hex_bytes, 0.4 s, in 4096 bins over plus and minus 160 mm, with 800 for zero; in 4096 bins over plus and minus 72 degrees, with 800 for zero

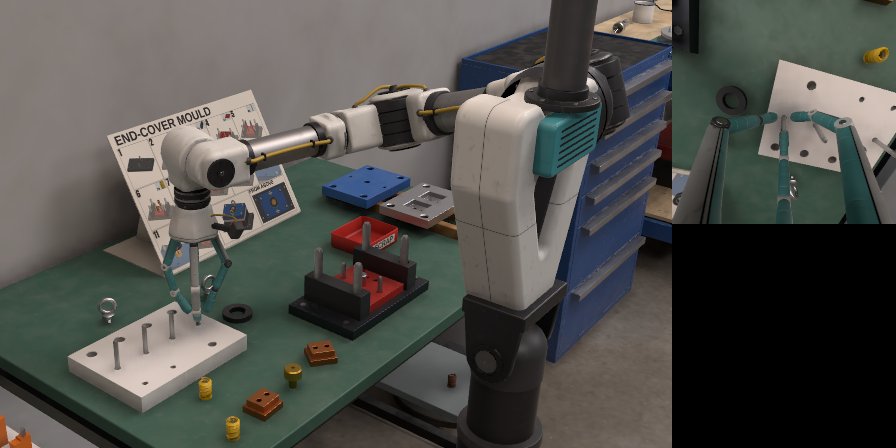R -220 825 1413, 0 100 0, -80 0 -60, 23, tips 0 -18 200, 16 9 200, -15 9 200. Base. Camera 1735, 1 42 91, 100 -3 0

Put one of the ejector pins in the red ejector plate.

8057FB80A800800800EE08008568067B97DE7FF8427DC801800800800
